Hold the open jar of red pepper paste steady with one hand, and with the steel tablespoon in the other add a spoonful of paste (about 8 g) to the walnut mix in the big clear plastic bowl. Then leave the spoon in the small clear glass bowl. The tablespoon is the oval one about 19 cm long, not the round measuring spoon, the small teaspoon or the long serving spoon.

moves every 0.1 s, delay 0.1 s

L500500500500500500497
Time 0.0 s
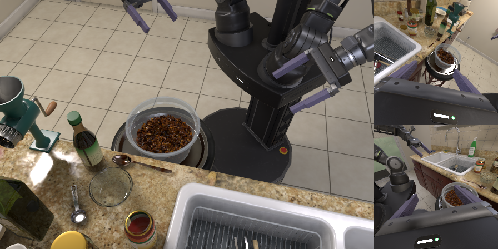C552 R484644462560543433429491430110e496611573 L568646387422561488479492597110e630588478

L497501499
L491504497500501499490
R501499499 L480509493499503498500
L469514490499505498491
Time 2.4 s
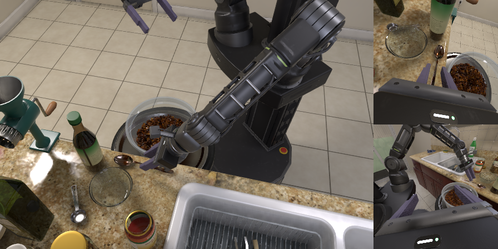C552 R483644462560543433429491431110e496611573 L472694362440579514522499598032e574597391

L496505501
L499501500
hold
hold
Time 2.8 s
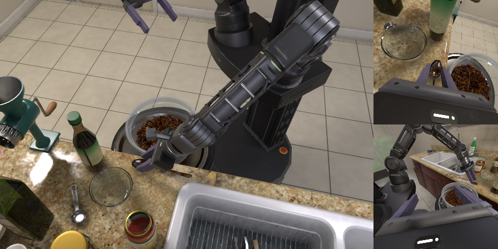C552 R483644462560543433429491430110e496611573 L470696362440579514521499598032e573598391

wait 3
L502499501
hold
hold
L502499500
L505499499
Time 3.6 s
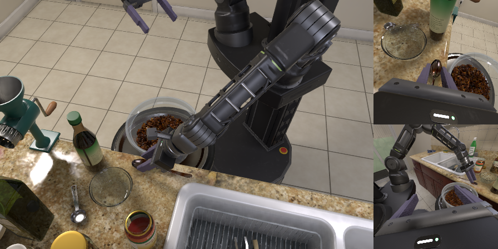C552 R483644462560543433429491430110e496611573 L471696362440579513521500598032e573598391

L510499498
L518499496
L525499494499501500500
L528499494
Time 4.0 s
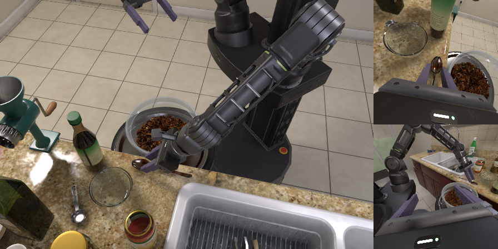C552 R483644462560543433429491430110e496611573 L475696361440579513521500598032e576596391

L527499494
L521499495
L513500497
L506500499
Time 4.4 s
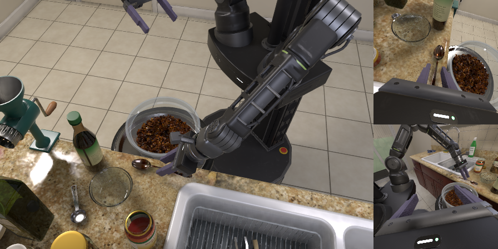C552 R484644462560543433429491430110e496611573 L486696358440579513522500598032e583594391

hold
hold
hold
L501501500500498500500
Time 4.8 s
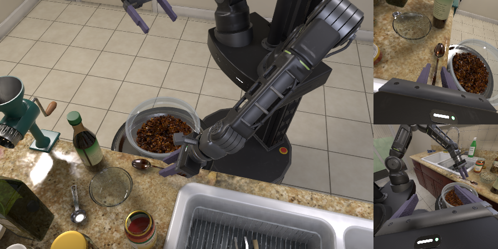C552 R483644462560543433429491430110e496611573 L487696358440579513522500598032e583594391

L502503500500497500500
L501504500
L501504500
L501505500
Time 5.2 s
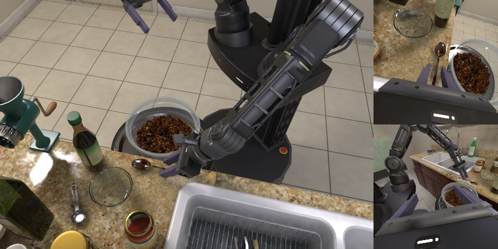C552 R483644462560543433429491430110e496611573 L487698358440579512520500598032e583594391

L501505501
L501505501500500501500
L501505500
L501505500
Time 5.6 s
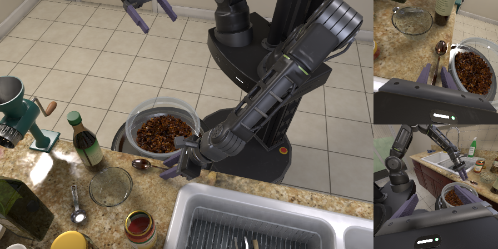C552 R483644462560543433429491430110e496611573 L487700358439579512519500598032e583595390

L501505501
L501499500
hold
hold
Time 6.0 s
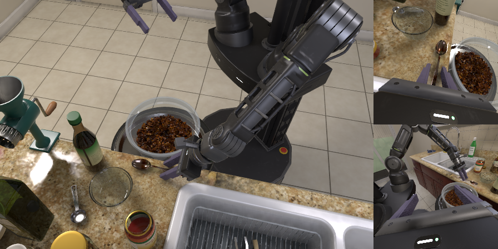C552 R483645462560543433429491430110e496611573 L487700358439578512520500598032e583595389

L501499501
hold
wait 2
L501498500500500500468
hold
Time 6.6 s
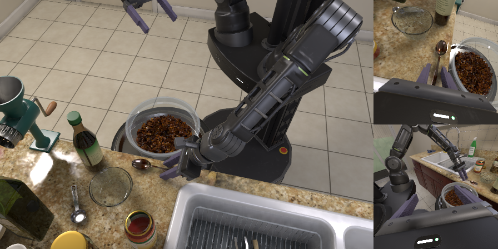C552 R483644462560543433429491430110e496611573 L487700358439579512519500598032e583595390

L501498501
hold
hold
hold
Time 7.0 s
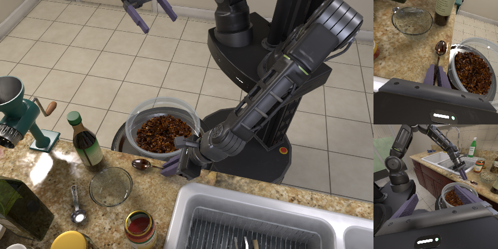C552 R483644462560543433429491430110e496611573 L487700358439579512519500598009e583595390

hold
hold
L501498500
R502500496499501502500 L502493500
R503502491498501505493 L502486500
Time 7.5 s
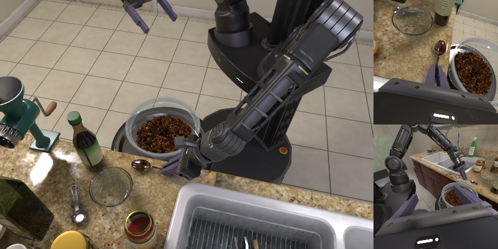C552 R484645461559543432428489431110e496611573 L488699358439579512519500598008e584594390

R505504483497502509500 L503475500500499500500
R506505475495504512486 L503466501500498500500
R507506470494505515500 L501464502501494500500
R507507468493505516487 L498467503502490499500
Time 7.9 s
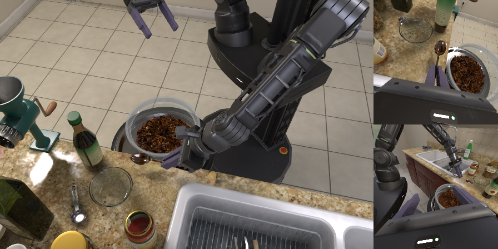C552 R486647450548548426429472436096e498609572 L488686358439579509514500599008e587588397

R507507466493505517500 L495472505503486499500
R506507466493506517493e499496495 L493476506504484499500
R507507466493506517500 L492477505503483500500
R507506467493505517494 L491477505503482500500
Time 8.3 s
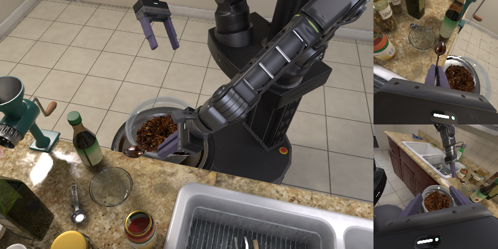C552 R488650437532549419433452444082e497607571 L486676360439579501494495600008e589584402

R507506467493505517500 L490477506503482499500
R507506466493506516493 L488476506503482499500
R507506466493506516500 L488477505503483499500
R507505467493506517494 L490481504503485499500
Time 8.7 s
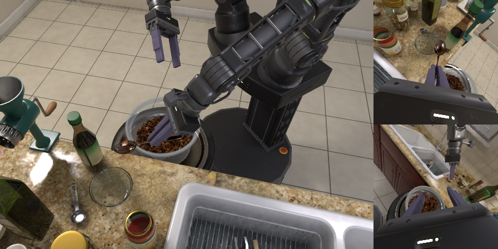C552 R491654420512546412446429456069e496601561 L480665362442580486465490593008e588580410

R507505467493506517500 L493487503503489500500e490496512
R507505467493505517493 L495491502501494500500e489496515
R507504467493505517500 L498494501500497500500e493498510
R508503468493506517493
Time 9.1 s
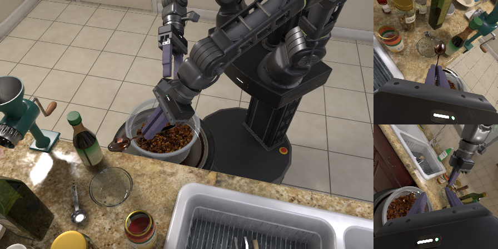C552 R494657405495537407463413468056e496592543 L477660363444581482455488588008e585578415

R508503468493506517500
R507504468493506517494
R506505468494506517500
R507505469494506517494 L500499502
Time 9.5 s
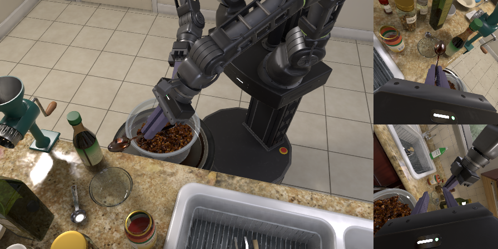C552 R497658392482525405481404479043e494592527 L477660363444581482454488588008e585578416

R507504471494505516500
R507504475495505514500
R506503482496504510500
R504501489497502506500
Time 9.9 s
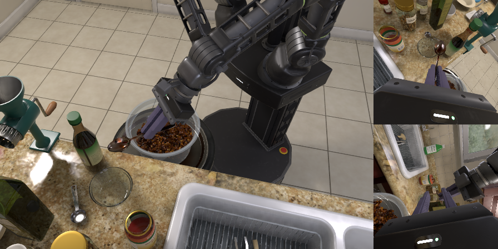C552 R500660379470511405503401488037e490601503 L477661363444581482454488588008e585578416

R502500496
hold
R500499501
hold
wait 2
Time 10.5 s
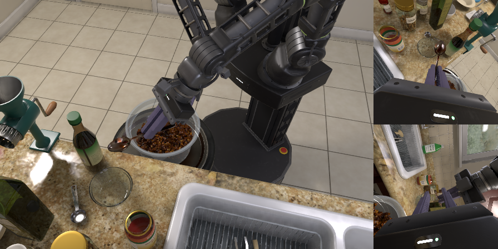C552 R500660377469509405505401489037e490602501 L477660363444581482454488588008e585578416

R501499502
R501498502 L500499502
R501498502
hold
hold
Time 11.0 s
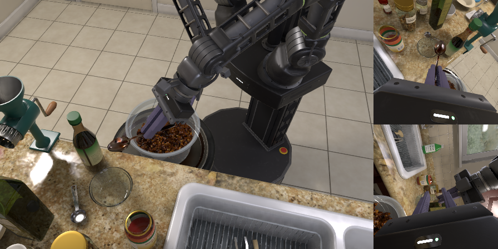C552 R500660378469509405505401489037e490602501 L477661363444581482454488588008e585578416

hold
R499500499500500501497
R497500497
R494500494500500500500
R491500491
R489501488500500500492
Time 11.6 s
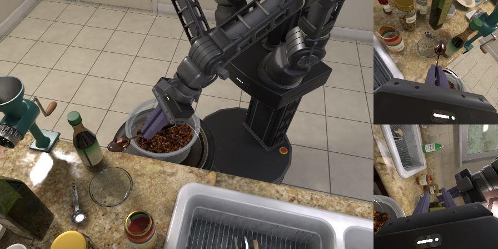C552 R498660375469509405506401489034e490603500 L477661363444581482454488588008e585578416

R489501487500500500489
R489501488
R490501490
R493500493
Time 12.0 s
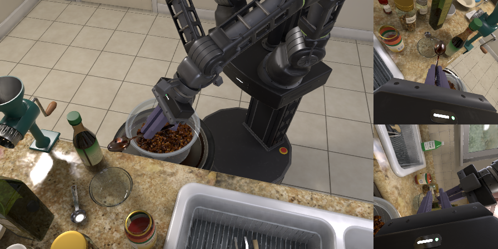C552 R493661369469509405506401489023e489606497 L477661363444581482454488588008e585578416

R496499496
hold
hold
R501499502500500500477
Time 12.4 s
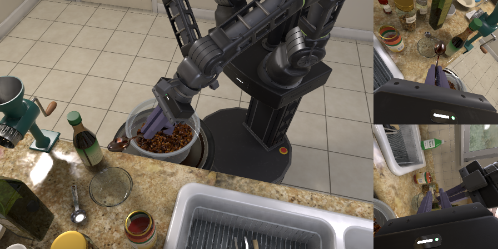C552 R491661367469509405506401489023e489607497 L477661363444581482454488588008e585578416

hold
R500499501
hold
hold
R501499501
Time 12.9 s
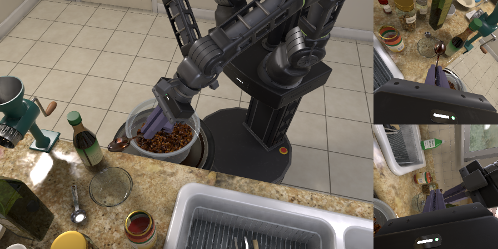C552 R491662367469509405506401489004e489607497 L477660363444581482454488588008e585578416

hold
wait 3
R501497501
hold
hold
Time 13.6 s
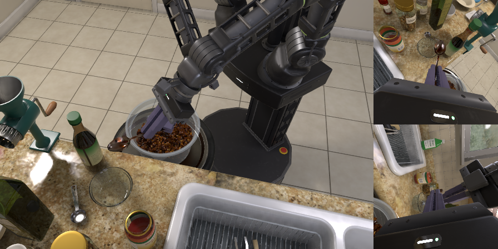C552 R491662367469510405505401488003e489606497 L477660363444581482454488588008e585578416

hold
L500500501500500500540
L500500501500500500540
L500500502500500500540
L500500502500500500540
L501499501500500501534
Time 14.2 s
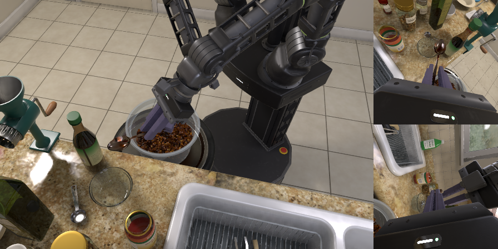C552 R491661367469509405506401489003e489606497 L477660363444581482454488588021e585578416

L501499501
R501500501 L501499501500500500500
hold
hold
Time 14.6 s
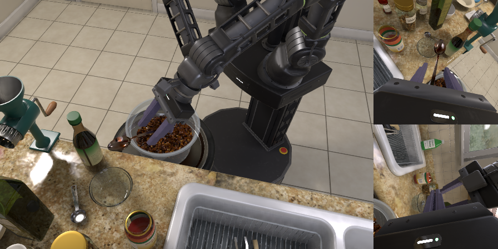C552 R491661367469509405506401489003e489606497 L477660363444581482454488588050e585578416

hold
L502497502
L505493503
L510485504
L516476505
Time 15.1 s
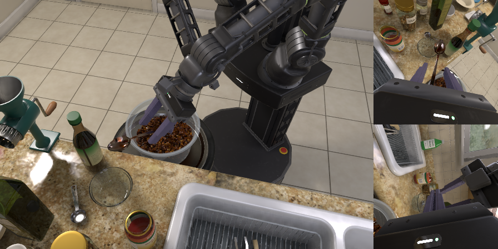C552 R491661367469509405506401489003e489606497 L479657364444581482454488588050e588578416

R501497501500500499500 L519474503499500501500
R503495501500501498500 L518479497498499502500
R504495501500501497500 L517483492497498503500
R504493501499502496500 L515488488497498503500
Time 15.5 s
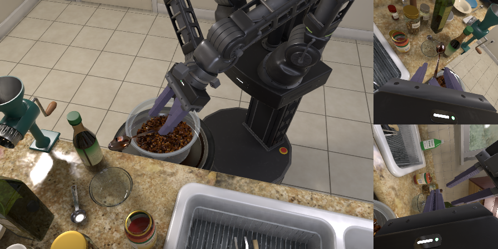C552 R492660367469510406502401488003e489605497 L487648362441578479454489588050e598576419

R504490500499502494500 L512492485496498504500
R505489500500502493500 L511496481495498505500e510500500
R506489500500503494500 L510497482495499505500e505498505
R507487501500503492500 L512498477494498506503
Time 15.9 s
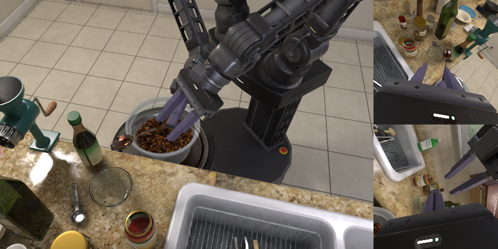C552 R494657367467513407493401489003e491603498 L491646355437573474453491588050e602576419

R509480500499505488500 L514501467492496510500
R511476499499506484500 L513507461490495512513
R511475499500506483500 L507519462490495512500
R508475499500506483500 L499530467490495511516
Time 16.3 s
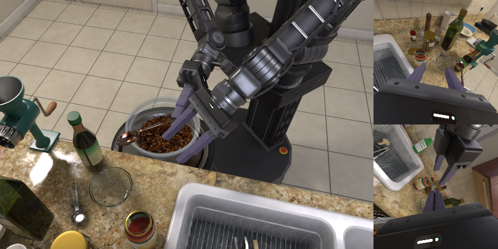C552 R498647366463521410469405491003e496597499 L496650339428557460448495586063e606578414

R506475499500506483500 L494537471490495511500
R505475500499506483500 L489539475490496512518
R505476500499506483500 L487540477490496512500
R503477498500507483500 L488539478490495511516
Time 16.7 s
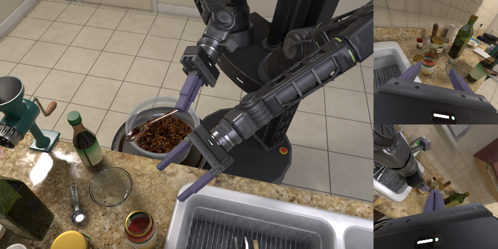C552 R500638365461530413447415495003e500593501 L492666328424541450444498583089e612592393

R504478495500507483500 L489536480491496511500e504572455
R504479491499506483500 L492530483492497510506
R505480486499506483500 L494520489494498507500
R507481483499506483500 L497510494497498505500
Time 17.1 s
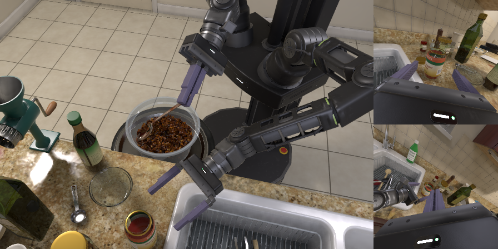C552 R502628360462542417424435502003e503592498 L488683318423523441440500580105e614626371

R507482482499506483500 L499503498
R505483482499506483500 L500499500499500501500
R504484483499507483500
R503485483499507483500
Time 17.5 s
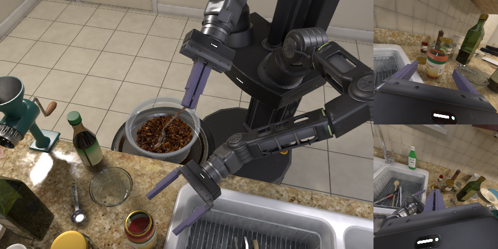C552 R505620352467551421410458510003e506596487 L487684318423521440439500579105e614630370

R503487483499506483500
R503489484499506484500
R502491486499506485500
R501493489499505487500
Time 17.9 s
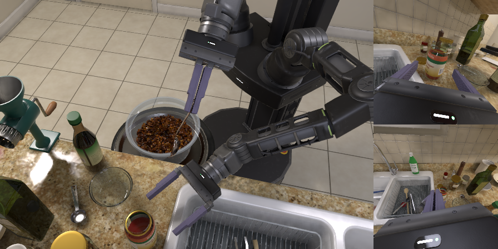C552 R506616344474559423403482519003e512602476 L487684317423521440439500579105e614630370

R500495493499503491500
R501496497499502495500
hold
hold
